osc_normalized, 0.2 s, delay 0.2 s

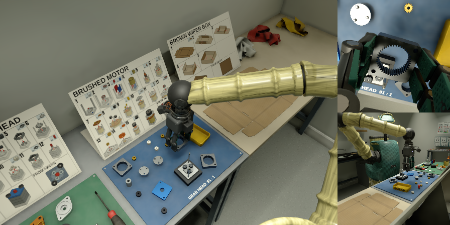R 616 -119 118, 1 0 -100, 34 -94 0, 56. Camera 113 147 890, 61 -28 -74, -40 -92 1

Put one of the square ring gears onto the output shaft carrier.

[-0.178, -0.011, 0.060, 0.007, 0.004, -0.019, 0.12]
